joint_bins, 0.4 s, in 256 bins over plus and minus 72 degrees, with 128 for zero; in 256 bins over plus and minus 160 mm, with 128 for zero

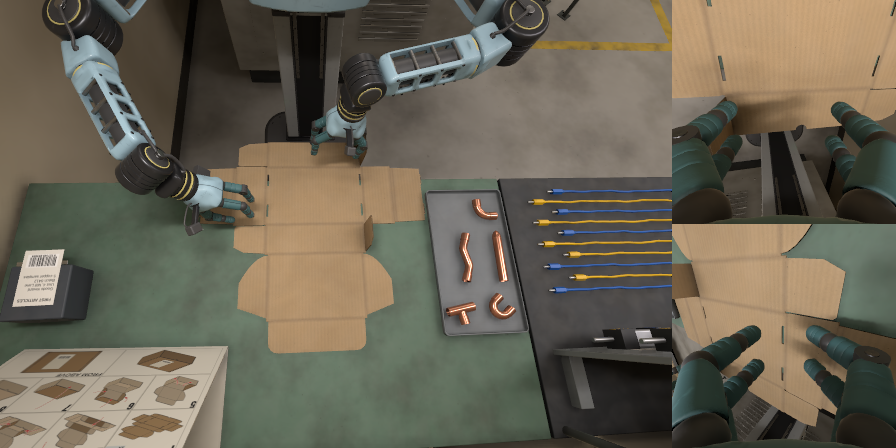R joints 69 46 -77 76 -74 69 -68, 554 -170 80, 2 54 -84, 1 -84 -54, 40, tips 19 -28 131, 19 28 131, -19 28 131, -19 -28 131. L joints 82 37 -90 113 -96 78 -15, 406 53 100, -1 -17 -99, -1 -99 17, 84, tips 19 50 131, 19 -50 131, -19 -50 131, -19 50 131. Torso joints 721. Base. Camera 829 -11 795, -31 8 -95, 5 100 6

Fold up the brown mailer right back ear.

120 114 144 76 154 144 79 90 128 128 128 128 128 128 128 128 128 128 128 128 122 108 117 109 117 128 131 193 128 128 128 128 128 128 128 128 128 128 128 128 128 128 128 128
